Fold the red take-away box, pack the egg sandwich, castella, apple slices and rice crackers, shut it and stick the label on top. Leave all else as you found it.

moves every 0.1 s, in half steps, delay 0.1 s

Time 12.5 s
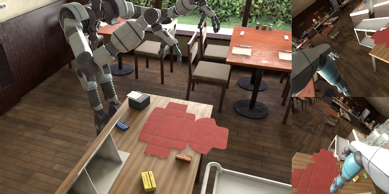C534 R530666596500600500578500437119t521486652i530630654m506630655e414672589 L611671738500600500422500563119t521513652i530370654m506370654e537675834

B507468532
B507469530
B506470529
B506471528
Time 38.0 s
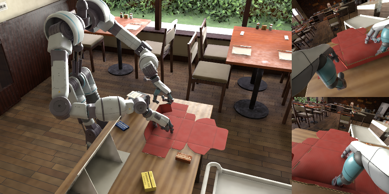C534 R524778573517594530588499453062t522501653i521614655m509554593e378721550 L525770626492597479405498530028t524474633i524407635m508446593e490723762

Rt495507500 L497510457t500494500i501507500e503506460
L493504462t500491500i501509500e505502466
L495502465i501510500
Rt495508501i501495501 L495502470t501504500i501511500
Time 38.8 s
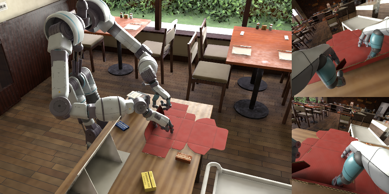C534 R524778573516594530588500452062t522501654i521614655m509554593e378721550 L522771614492597479405499531010t524466631i527424631m508446590e490726749

Rt494509500 L497502488t503481493i502511497m500500496
Ri501495501 L497502488t503484495i501508500m500500496
Rt494508499 L498502489t503485495m500500496
Lt502492497i500504499m500500499
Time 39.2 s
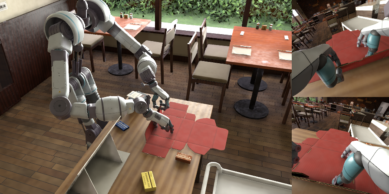C534 R524777573516594530588500452061t522503654i521613655m509554593e378721550 L521770613492597478405499530000t523457631i529432630m508446585e490726748

Lt501500498i500501498m500500502
Lt501501499i500500498m500500503
Lt501501499i500499498
Rt494507499i501495500 Lt501500500
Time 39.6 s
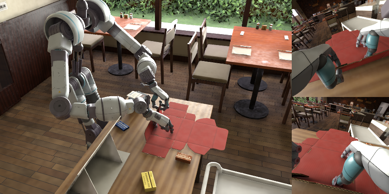C534 R524778573517594530588500452061t522503653i522613655m509554593e378721550 L520771612492597478405499531000t522460631i528432629m508446586e489727747

Lt501500499i500499500
Lt501504499i500496500
Lt502508499i498484504m500500503
Lt503515503i497476505
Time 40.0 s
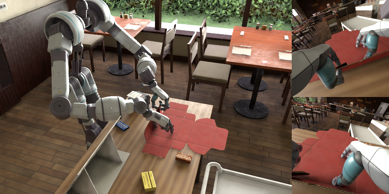C534 R524778573517594530588500452061t522503653i522614654m509554593e378721550 L520771612492597479405499530006t522464631i528428629m508446587e489727747

Rt494507500 Lt503514503i497477505m500500504
Ri500495501 Lt501510503i498486503m500500503
Rt494507501 Lt499502500i499500501m500499503
Lt499497499i500506500m500499503
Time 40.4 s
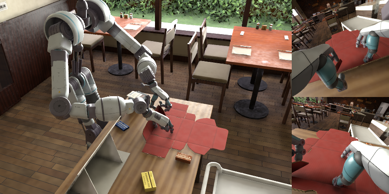C534 R524778573517594530588500452060t522503652i522613655m509554593e378721550 L520770612492597479405499530035t525479634i525402635m508446592e490727747

Rt493506501
Ri499495500 Lt500497499i500503500
hold
L503502498
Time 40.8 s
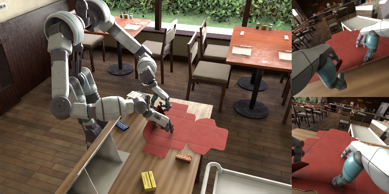C534 R524778573516594530588500452060t521503653i521613655m509554593e378721550 L520770612492597479405499530028t524476633i525409635m508445594e490727747

L507500496
L508492495
L510482496m500501499
Ri500496500 L510468496
